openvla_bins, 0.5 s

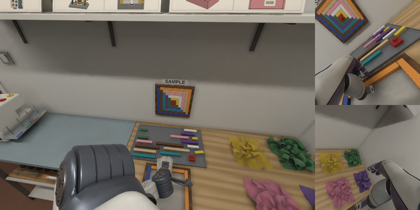R 448 45 308, 0 81 58, 86 -30 42, 96, tips 15 -12 123, 21 106 124, 4 106 125, -13 107 122, -28 104 102. L 55 343 728, 3 63 77, -14 77 -62, 12, tips 15 -28 125, 15 -67 125, 7 -43 74, -10 -40 66, -21 -39 59. Base. Camera 739, 0 -81 -58

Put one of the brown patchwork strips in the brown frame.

128 128 128 128 128 128 255 128 128 128 128 128 128 128 128 128 128 128 128 128 128 128 132 98 138 120 129 128 35 128 128 127 128 128 128 128 128 128 128 128 128 128 128 128 128 128 128
